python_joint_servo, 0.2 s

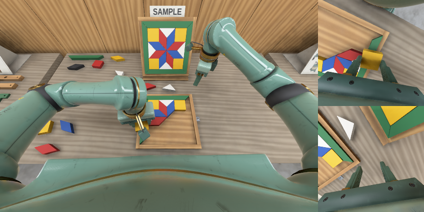R joints 65 34 -52 97 118 -140 36, 507 -201 87, 0 1 -100, 92 -40 -1, 52. L joints 68 24 -78 134 121 -139 -14, 289 68 73, 1 0 -100, -15 99 0, 53. Torso joints 317. Base. Camera 139 -1 485, 48 -1 -88, -2 -100 0
right.servo_j([1.129, 0.588, -0.906, 1.689, 2.058, -2.435, 0.635])
right.gripper.move(0.052)
left.servo_j([1.182, 0.419, -1.363, 2.347, 2.120, -2.419, -0.248])
left.gripper.move(0.053)
torso.move(0.317)
base.move(0.000, 0.000, 0.000)

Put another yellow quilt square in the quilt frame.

right.servo_j([1.128, 0.588, -0.906, 1.688, 2.057, -2.435, 0.634])
left.servo_j([1.168, 0.301, -1.404, 2.306, 2.108, -2.447, -0.274])
left.gripper.move(0.044)
